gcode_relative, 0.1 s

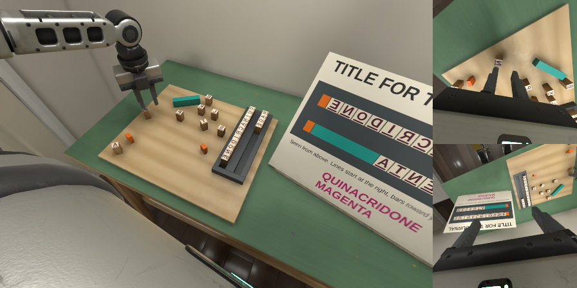R 402 28 463, 0 0 -100, 0 100 0, 110. L 394 454 79, 0 0 -100, 82 -57 0, 28. Base. Head 32 53. Camera 103 39 496, 51 31 -80, 52 -85 0

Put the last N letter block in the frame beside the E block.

T2 G91 G1 X-2.2 Y5.1 Z-2.4 A0.2 B0.2 C0.9 S28.0
